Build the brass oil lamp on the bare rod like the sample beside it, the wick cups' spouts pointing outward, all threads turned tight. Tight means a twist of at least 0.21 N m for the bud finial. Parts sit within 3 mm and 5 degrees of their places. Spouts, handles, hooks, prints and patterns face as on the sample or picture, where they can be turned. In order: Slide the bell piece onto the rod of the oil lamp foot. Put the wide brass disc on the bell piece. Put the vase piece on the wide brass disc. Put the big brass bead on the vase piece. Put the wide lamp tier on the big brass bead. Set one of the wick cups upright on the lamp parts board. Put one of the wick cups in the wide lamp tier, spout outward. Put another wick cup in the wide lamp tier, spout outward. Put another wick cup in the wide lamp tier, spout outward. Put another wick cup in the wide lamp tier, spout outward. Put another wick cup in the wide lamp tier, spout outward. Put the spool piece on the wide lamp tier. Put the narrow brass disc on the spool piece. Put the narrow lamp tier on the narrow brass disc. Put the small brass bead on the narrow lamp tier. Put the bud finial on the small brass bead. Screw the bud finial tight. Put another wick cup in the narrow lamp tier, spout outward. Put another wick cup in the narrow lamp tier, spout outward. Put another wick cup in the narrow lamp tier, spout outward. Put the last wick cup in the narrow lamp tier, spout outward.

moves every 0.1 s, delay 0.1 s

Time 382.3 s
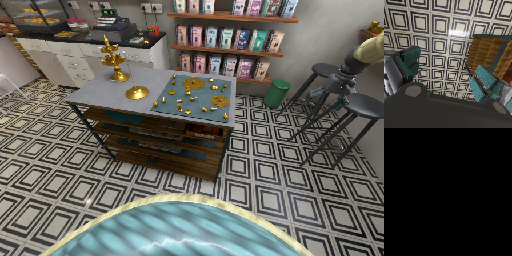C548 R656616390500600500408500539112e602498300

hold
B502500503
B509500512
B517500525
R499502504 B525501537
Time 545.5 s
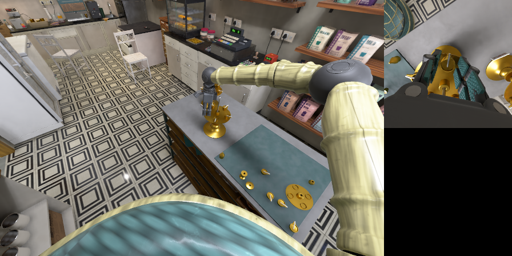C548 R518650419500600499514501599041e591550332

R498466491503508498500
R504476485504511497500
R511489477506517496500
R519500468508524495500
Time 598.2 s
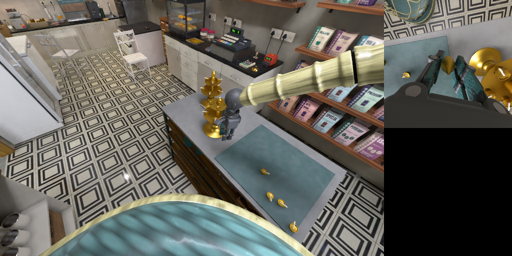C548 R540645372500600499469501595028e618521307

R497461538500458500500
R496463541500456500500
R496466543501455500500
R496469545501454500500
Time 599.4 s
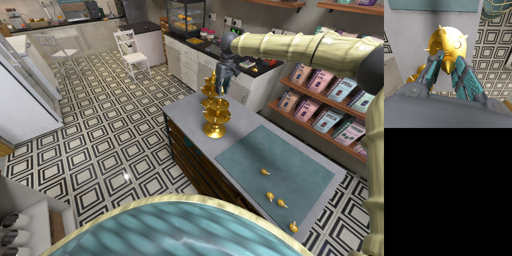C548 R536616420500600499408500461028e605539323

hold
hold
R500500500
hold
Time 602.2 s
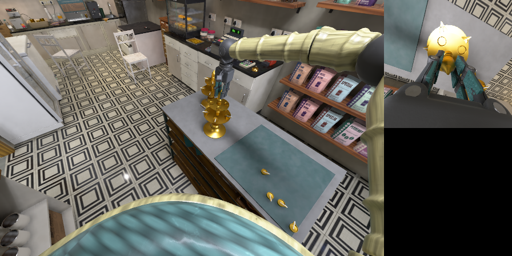C548 R536621420500600500455500589028e599530322

R499500500500555500500e485483499
R499500500500554500500
R499500500500554499500
R499500500500554500500e482482499
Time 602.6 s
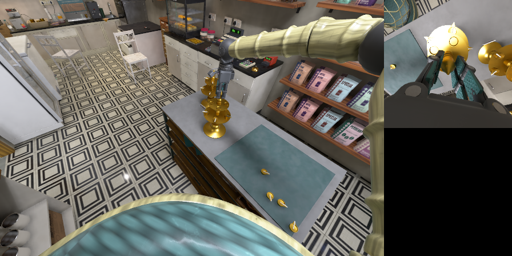C548 R536620420500600500524500597028e593523322

R499500500500555500500
R499500500500556500500
R499500500500557500500e478482498
R499500500500557500500
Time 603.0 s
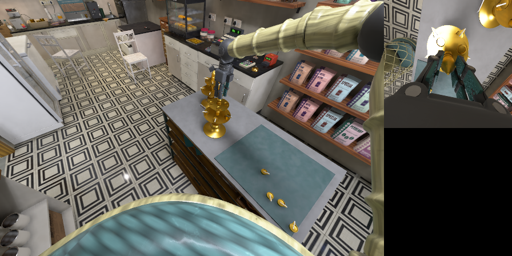C548 R536621420500600500588500547028e585515321

R499500500500557500500e474483498
R499500500500559500500
R499500500500560500500e469484498
R499500500500560500500
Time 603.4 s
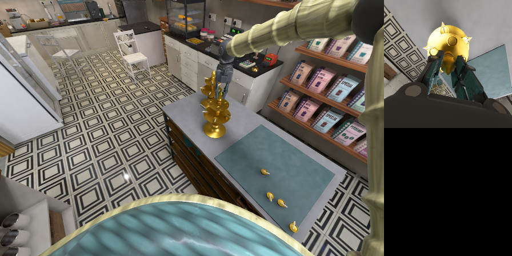C548 R536621420500600500588500452028e573508319

R499500500500559500500
R499500500500559500500e465488498
R500500500500558500500
R500499500500556499500e480495499
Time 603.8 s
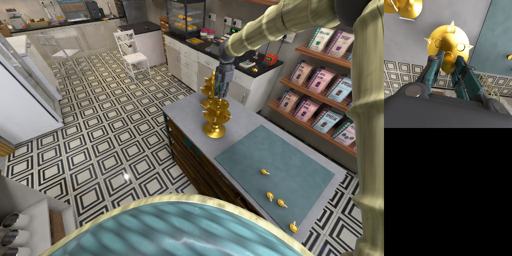C548 R536621420500600500530500404028e560503318

R500499500499553499500e494499500
R500499500500552500500e499501501
R500499500500550500500e500501501
R500499500500534500500
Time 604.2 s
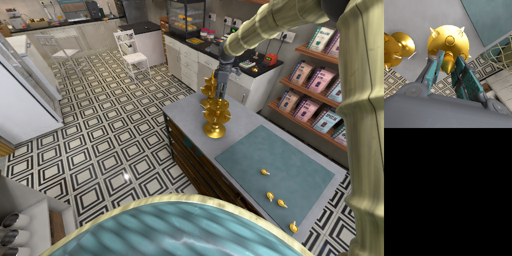C548 R536621420501600499452500412028e558502318

R499499500500514500500
hold
hold
R500500500500500500511
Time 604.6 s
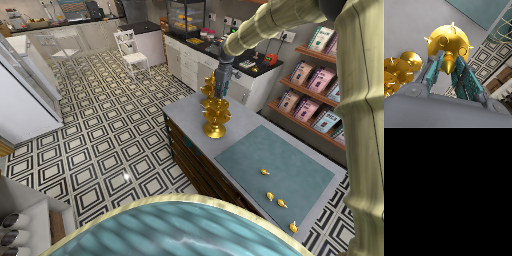C548 R536621420501600499435500424028e557502318

hold
hold
hold
R500500499500492500500e518504501
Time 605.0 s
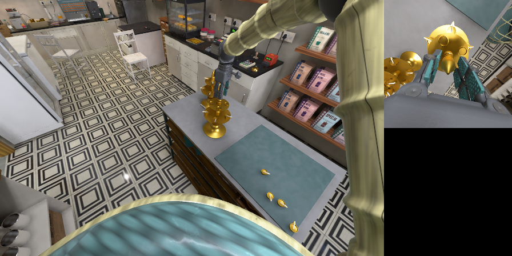C548 R536621420501600499435500424039e557502318

R500500499500472500500e548515504
R500501499499454501500e568529506
R503501500499446501500e564534506
R502500501500444500500
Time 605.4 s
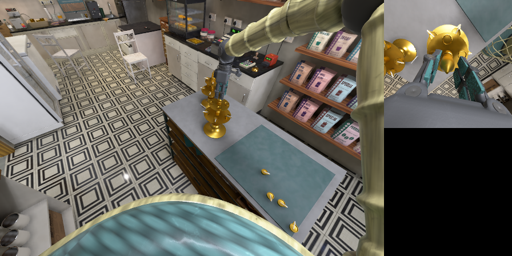C548 R536621420500600499477499403039e581512320

R498499501501443500500
R496499499500443500500
R499500499500444500500
R502501500500445500500
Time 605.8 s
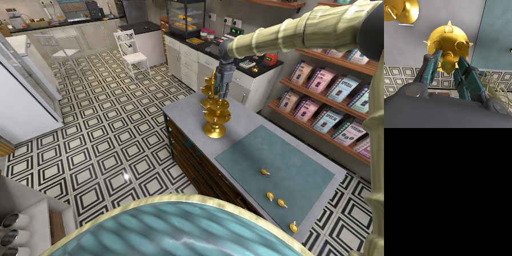C548 R536621420501600499558499419039e592521321

R501501500499445500500
R498500500499445500500
R498500500500445500500
R500500499500445500500
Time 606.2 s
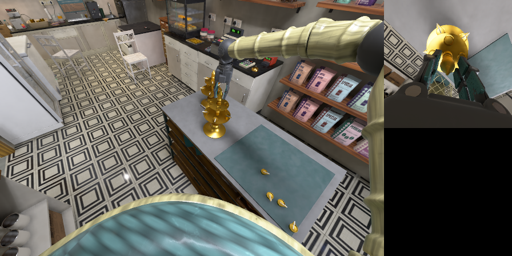C548 R536621420501600499600499498039e598529322

R501500499500446501500
R501500500500448501500
R499501500500448500500e506512502
R499500500500447499500
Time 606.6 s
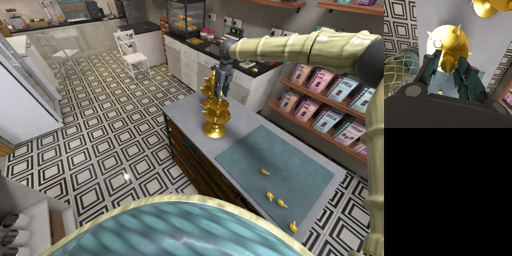C548 R536621420500600499578500563039e602535323

R499500500500448500500
R500500500499448500500
R501500500500448500500
R499500500500448500500
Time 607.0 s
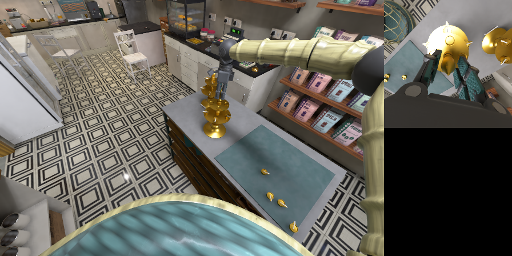C548 R536621420500600499501501600039e605541323

R498500500500447500500
R499500500500447500500
R500501499500448500500
R501500500500448500500
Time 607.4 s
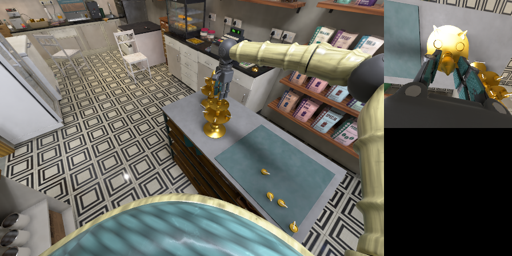C548 R536621420500600500430500571039e607546324

R500500499500448500500
R499500500500448500500
R499500500500448499500
R500500500500457499461
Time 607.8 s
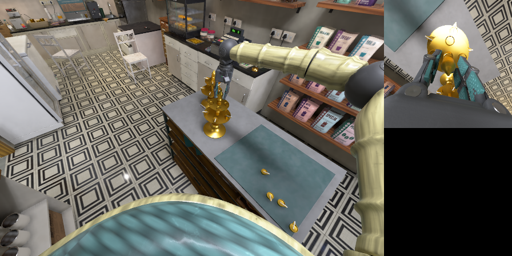C548 R536621420500600499400500501039e609550324

R500500500500478500500
R500499500500494500500
R500499500
R500499500500510500500e495484499
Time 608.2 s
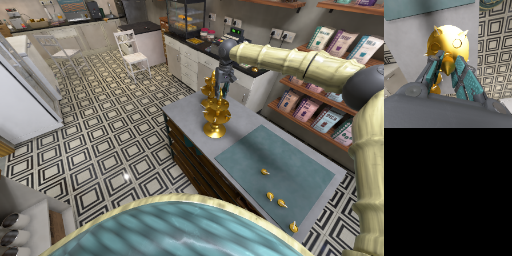C548 R536621420501600499402500481028e609551324

R500499500500530500500e492475498
R500499500500546500500
R500499500500552500500
R500499500500552500500
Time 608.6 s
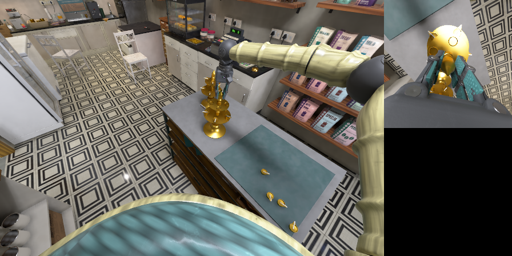C548 R536621420500600499404500530028e606544324

R500499500500552500500
R500499500500553500500
R500499500500552500500e492483498
R500499500500552500500
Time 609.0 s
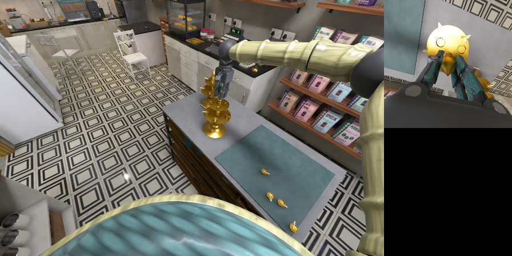C548 R536621420500600499462501592028e604538323

R500499500500552499500
R500499500500553499500
R500499499500554500500
R500499499500555500500
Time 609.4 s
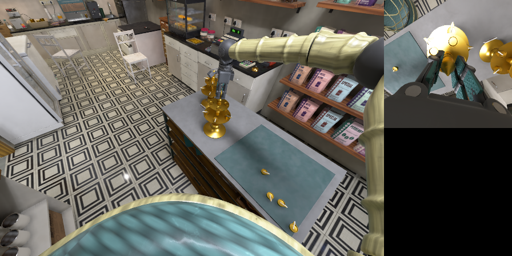C548 R536621420500600499530501595028e600532323

R500499499500555500500
R500499499500554500500e487482498
R500499499500554500500
R500499499500552499500e490488499
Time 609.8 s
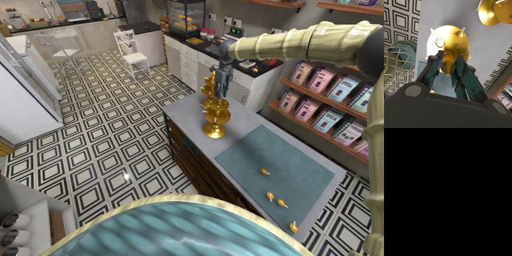C548 R536621420500600499590500544028e595525322

R500499499500548499500
R500499499500545500500
R500499499500549500500
R500499499500554500500
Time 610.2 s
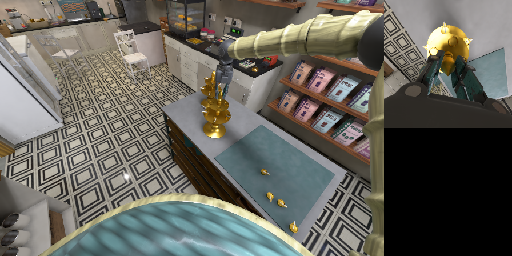C548 R536622420500600500593500464028e591520321

R500499499500556500500e477480497
R500499499500557500500
R499499499500557499500
R499499499500557499500
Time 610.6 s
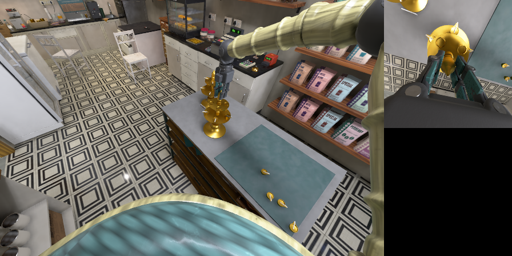C548 R536621420500600500544500410028e582512320

R499498500499558500500
R499498500499559500500e469484498
R500498500500559499500
R499498500500559499500
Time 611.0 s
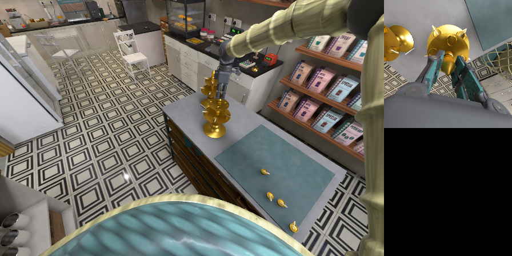C548 R536622420500600499459499409028e569506319

R500498500500544499500
R500498500500521500500
hold
hold
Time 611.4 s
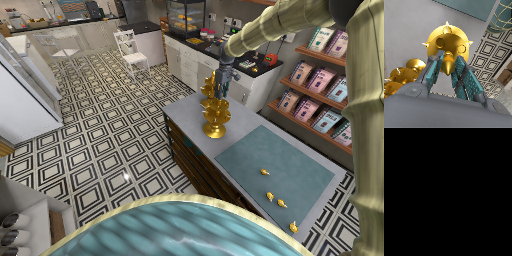C548 R536622420500600499419500441028e563504319

hold
hold
R500497500
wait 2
R500497500500500500511
hold
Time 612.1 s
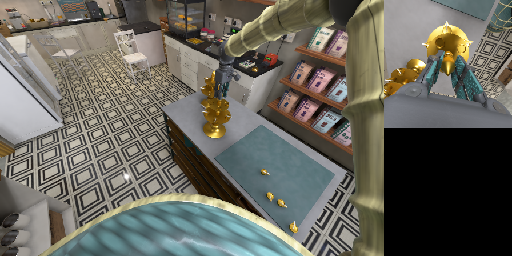C548 R536622420500600499420500441033e563504319

hold
hold
R499500500500494500500
R499500500500472500500
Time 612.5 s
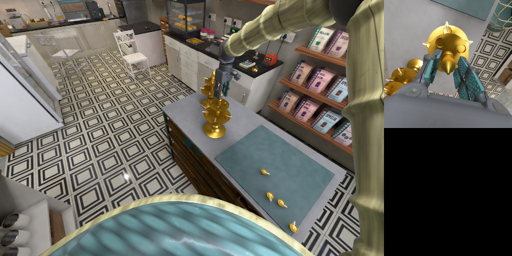C548 R536621420500600499422500438039e564504318

R500500499500451500500e524509502
R501501499500442500500
R500500500500441500500
R499500499500442500500e544527505
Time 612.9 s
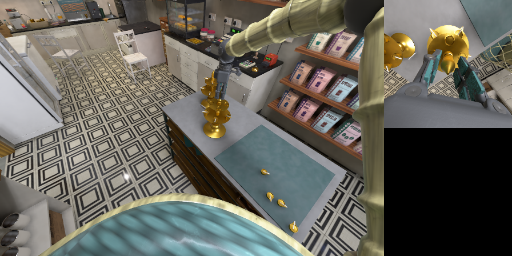C548 R536621420501600499501499400039e575509320

R500500500500443500500e544530505
R502501500500443500500
R500500500500443500500
R498500499500444500500
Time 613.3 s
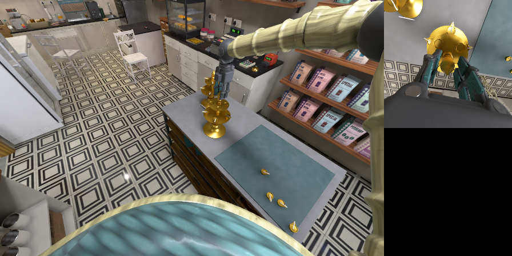C548 R536621420501600500569499427039e590520321

R499500500500445500500
R500500500500446500500
R501500500499446500500
R499500500499446500500
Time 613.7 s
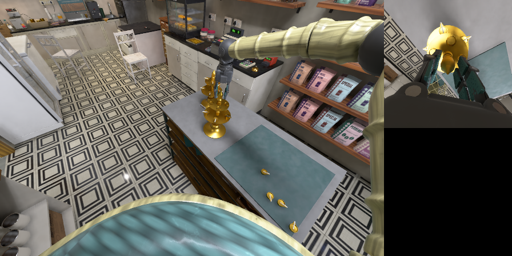C548 R536621420501600499600499501039e597528322

R498500500500446500500e509514502
R499500499500446500500
R500500499500447500500
R501501500500448500500
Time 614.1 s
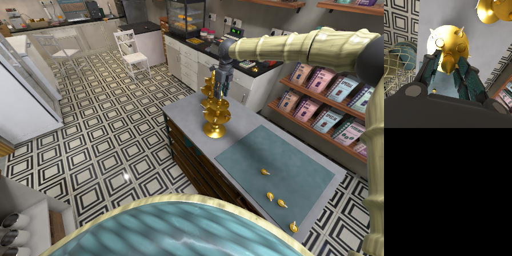C548 R536621420501600499569500573039e602534323

R500500501500448500500
R499500500499448500500
R499500499499448500500
R500500499500448500500
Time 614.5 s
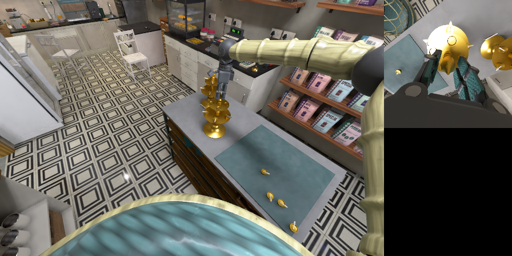C548 R536621420501600499498501600039e605540323

R500500500500448500500
R500500500500448500500
R499500500500448500500
R500500500500448500500
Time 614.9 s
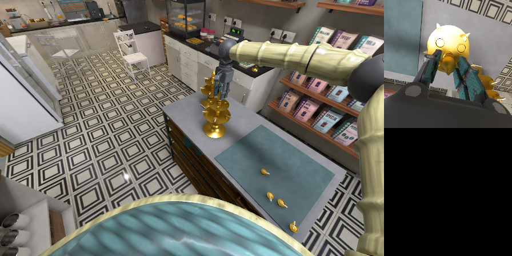C548 R536621420500600500428501569039e607546324

R500500500500448500500
R500500500500448500500
R499500500500448500500e505523503
R499500500500460500461e506528503
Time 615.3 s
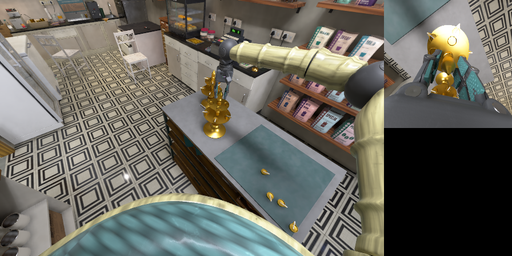C548 R536621420500600500400500498039e609552325

R500501500500481500500
hold
hold
hold
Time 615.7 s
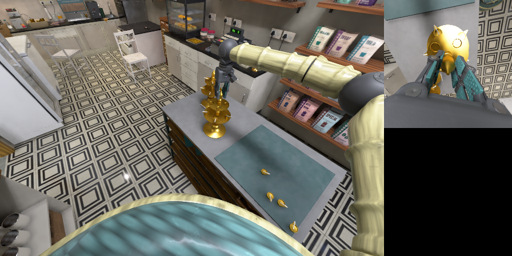C548 R536621420500600500402500482028e610556325

hold
R500500499500512499500e498494500
R500500499500532499500
R500500499500547499500
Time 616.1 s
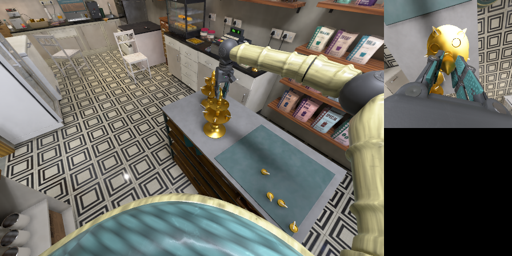C548 R536621420500600500401500512028e610554325

R500500499500552500500
R500500499500552500500
R500500499500552500500
R500500499500553500500
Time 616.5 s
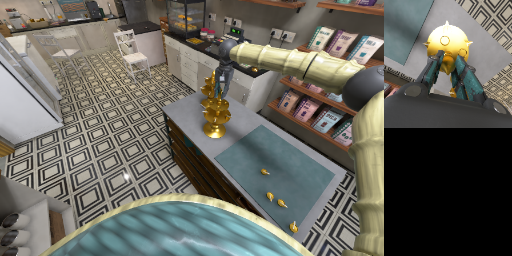C548 R536621420500600500437500578028e609551324

R500500499500553500500e496487499
R500499499500553500500
R500499499500553500500
R500499499500553500500
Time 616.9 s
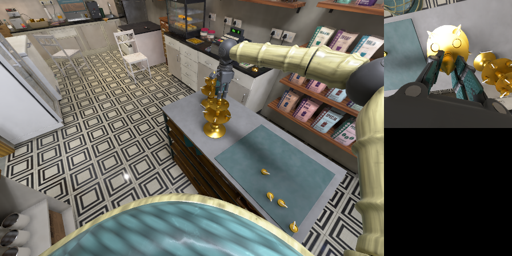C548 R536621420500600500501500600028e607546324

R500499499500553500500
R500499499500552500500
R500499499500552500500
R500499499500552500500
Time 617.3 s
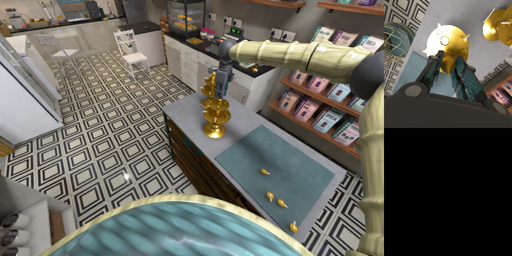C548 R536621420500600500571500570028e605541323

R500499499500553500500
R500499499500553500500
R500499499500552500500
R500499499500552500500
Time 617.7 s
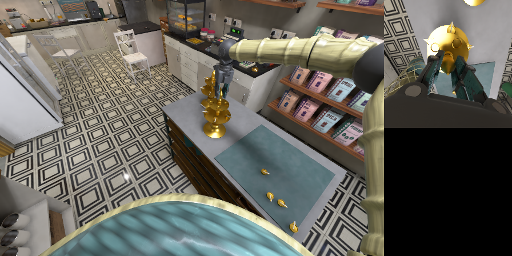C548 R536621420500600500600500500028e603536323

R500499499500553500500
R500499499500555500500
R500499499500555500500
R500499499500554500500
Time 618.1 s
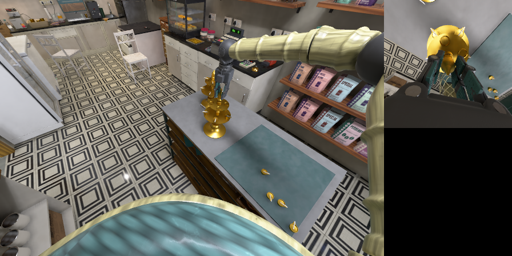C548 R536621420500600499569499427028e599529322

R500499499500554500500
R500499499500555500500e483480498
R500499499500555500500
R500499499500554499500e477477498
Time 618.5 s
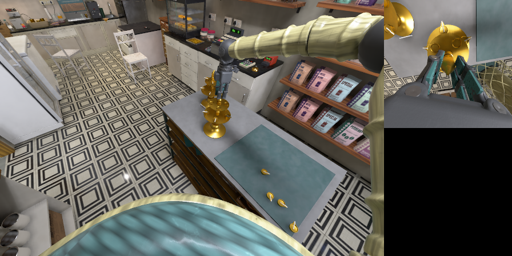C548 R536621420500600499494499400028e593522321

R500499499500554499500
R500499499500556499500e473478497
R500499499500550500500
R500499500500529500500
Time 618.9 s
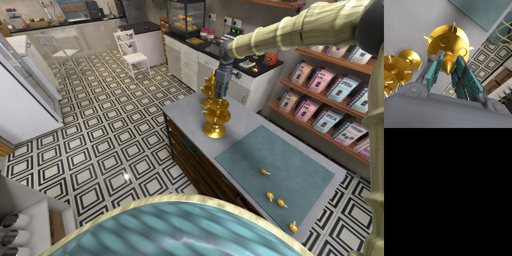C548 R536621420500600500425500434028e583513320

hold
hold
R500499499500500499511
hold
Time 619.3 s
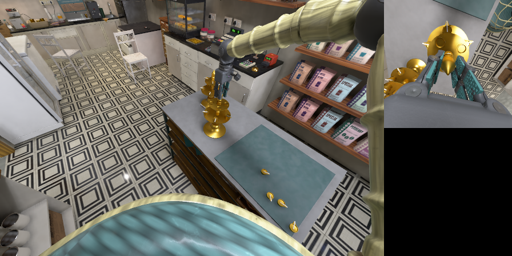C548 R536621420500600500420500440029e582512320

hold
hold
R500500500500499500500
R500500501499483500500
R499500500499460500500
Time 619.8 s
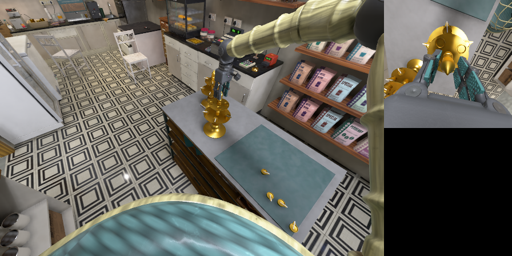C548 R536621420501600500422500437039e583513320

R500500500500448500500
R500500500500445500500
R500500499500445500500e524522503
R499500500500446500500
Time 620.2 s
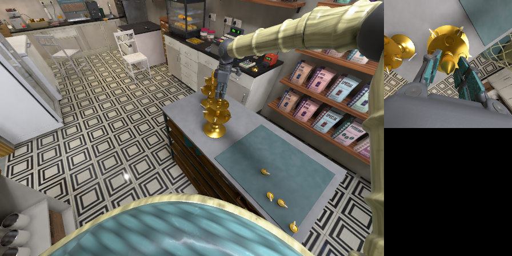C548 R536621420501600499497499400039e592522322

R500500500500446500500
R500500500500446500500
R500500499500446500500
R499500500500445500500
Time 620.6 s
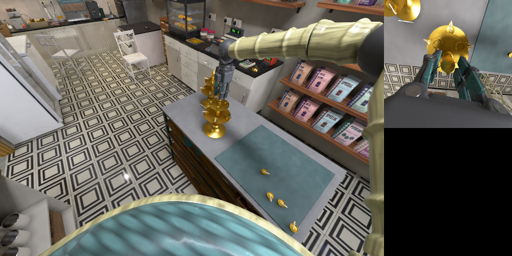C548 R536621420501600500570499429039e599529322

R500501500499445500500
R500501500499447500500
R500501500500448500500
R499499500500448500500
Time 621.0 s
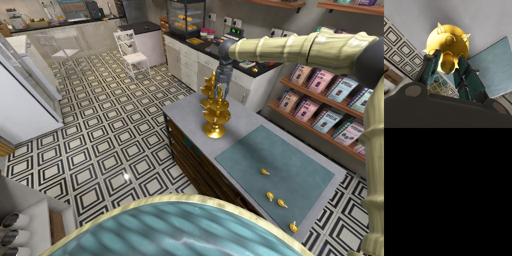C548 R536621420501600499600499492039e603536323

R500499499500448500500
R500500500500448500500
R500501500500448500500
R499500500500448500500
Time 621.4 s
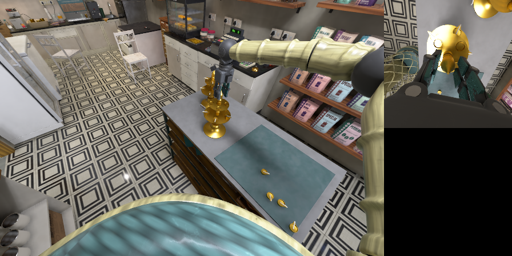C548 R536621420501600500577500564039e606542324

R499500500499448500500
R499500499499448500500
R500500500500448500500
R501500500500448500500
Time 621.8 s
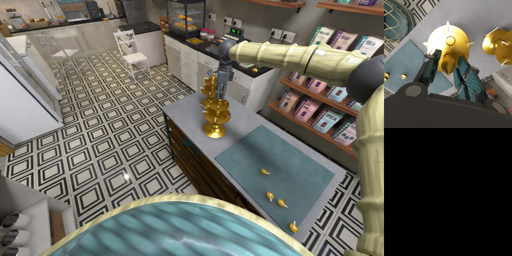C548 R536621420501600499499501600039e607547324

R500500500500448500500
R499500500500448500500
R499500500500449500500
R500500500500448500500
